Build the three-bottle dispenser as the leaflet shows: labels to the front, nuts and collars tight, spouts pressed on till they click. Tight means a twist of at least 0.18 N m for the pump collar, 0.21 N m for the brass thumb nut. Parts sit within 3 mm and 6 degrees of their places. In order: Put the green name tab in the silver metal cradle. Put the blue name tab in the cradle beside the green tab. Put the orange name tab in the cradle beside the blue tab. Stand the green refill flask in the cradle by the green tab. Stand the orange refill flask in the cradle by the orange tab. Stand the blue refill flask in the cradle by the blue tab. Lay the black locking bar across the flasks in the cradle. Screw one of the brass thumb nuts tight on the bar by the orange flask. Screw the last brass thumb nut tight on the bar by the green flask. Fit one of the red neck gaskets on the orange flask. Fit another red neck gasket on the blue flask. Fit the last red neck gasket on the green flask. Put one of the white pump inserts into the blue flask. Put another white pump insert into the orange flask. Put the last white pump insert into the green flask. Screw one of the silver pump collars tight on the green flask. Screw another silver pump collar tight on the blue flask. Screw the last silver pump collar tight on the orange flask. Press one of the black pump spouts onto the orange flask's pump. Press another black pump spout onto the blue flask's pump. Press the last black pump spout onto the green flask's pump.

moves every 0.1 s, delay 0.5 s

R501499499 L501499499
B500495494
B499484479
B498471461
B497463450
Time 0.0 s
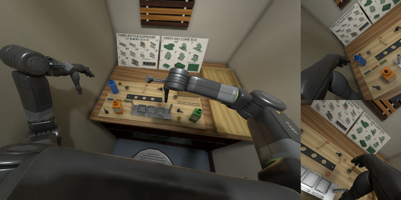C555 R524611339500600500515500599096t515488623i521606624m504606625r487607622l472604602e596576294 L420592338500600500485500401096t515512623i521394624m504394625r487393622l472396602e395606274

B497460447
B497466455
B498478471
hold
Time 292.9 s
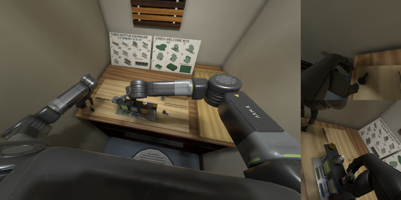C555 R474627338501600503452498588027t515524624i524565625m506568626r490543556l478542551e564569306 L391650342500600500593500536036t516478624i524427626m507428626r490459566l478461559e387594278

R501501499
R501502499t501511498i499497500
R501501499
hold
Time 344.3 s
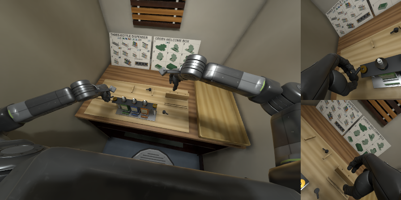C555 R533604346500600499495501600040t514519624i524574625m506574625r490540566l479539559e607564290 L439622338499600500499500400016t515470624i524439626m506440625r490458556l478459551e372572271

L536483498500541500500
L536484498500541499500
L536484498500540499500
L535486498500539500500
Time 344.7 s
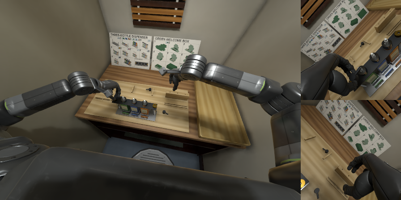C555 R533604346500600499495501600040t514519624i524574625m506574625r490540566l479539559e607564290 L454616337499600501444500417016t515470624i524439626m506440625r490458556l478459551e374572276

L534490497500538500500
L532494497500537500500
L532499497500537500500
L530508497500534500500
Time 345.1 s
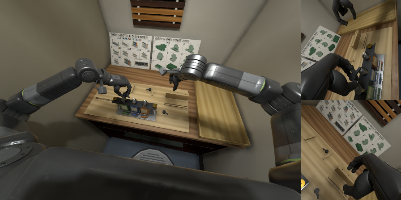C555 R533604346500600499495501600040t514519624i524574625m506574625r490540566l479539559e607564290 L468609336500600500408500462016t515470624i524439626m506440625r490458556l478459551e384577289

L527521497500530500500
L519527498500522500500
L510527498500513500500
L502519498
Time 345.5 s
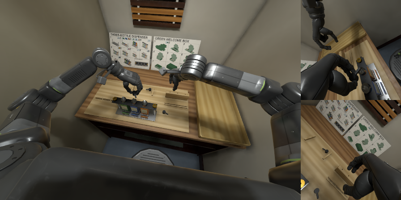C555 R533604346500600499495501600040t514519624i524574625m506574625r490540566l479539559e607564290 L481606335500600500401500515016t515470624i524439626m506440625r490458556l478459551e399581303

L500509499t500487497
L499502499501500500500
hold
L500499499
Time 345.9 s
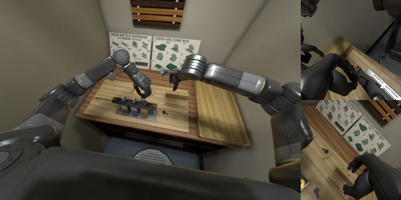C555 R533604346500600499495501600040t514519624i524574625m506574625r490540566l479539559e606563289 L491615335500600499414500551016t515470624i524439626m506440625r490458556l478459551e411585308

hold
hold
hold
hold
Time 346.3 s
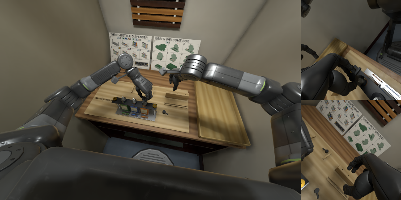C555 R533604346500600499495501600040t514519624i524574625m506574625r490540566l479539559e607564290 L491619335500600500415500553016t514470624i524440626m506440625r490458556l478459551e411586308

hold
L500500499
L501502499499499501500
L501503499498498501500
L501503499
L500503499
L500503499t502486496i499508497
L500503499
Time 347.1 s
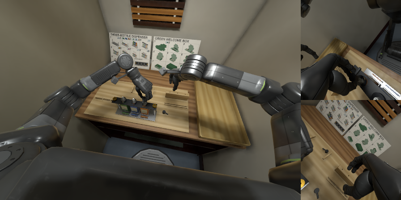C555 R533604346500600499495501600040t514519624i524574625m506574625r490540566l479539559e607564290 L491619335500600500415500552016t514470624i524440626m506440625r490458556l478459551e411586308

L500504499
L500504499
L500502499
Lt501493498i499504499m500503499
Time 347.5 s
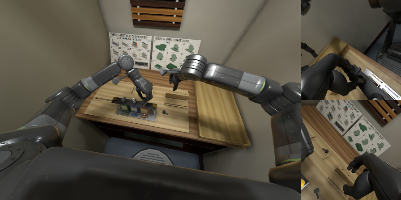C555 R533604346500600499495501600040t514519624i524574625m506574625r490540566l479539559e607564290 L491621334499600498414500551016t514470624i524440626m506440625r490458556l478459551e411587307

L500500499t500501500i500501500m500501500
Li500499500m500499500
Lt500501500i500498500m500498500
Lt500501500i500497500m500497500
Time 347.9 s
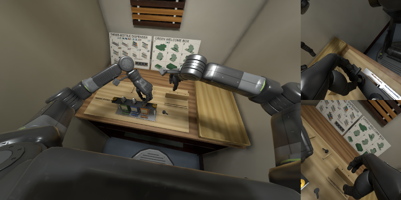C555 R533604346500600499495501600040t514519624i524574625m506574625r490540566l479539559e607563290 L491623335499600498414500551015t514470624i524440625m506440625r490458556l478459551e412588307

Lt500502500i500497500m500497500
Lt501504500i500494500m500494500r500500503l500500502
Lt501502500r500501504l500501503
Li499497500r500503504l501502506
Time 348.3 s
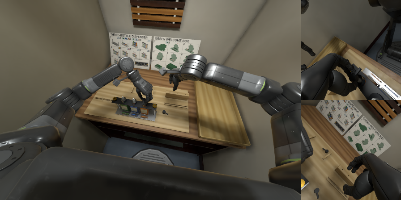C555 R533604346500600499495501600040t514519624i524574625m506574625r490540566l479539559e607564290 L491623335499600498414500551019t514472624i524439626m506439626r490458556l478459551e412588307

Lr500501505l500502505
Lr500501504l500500503
Lr500499503l500500502
Lr500500502
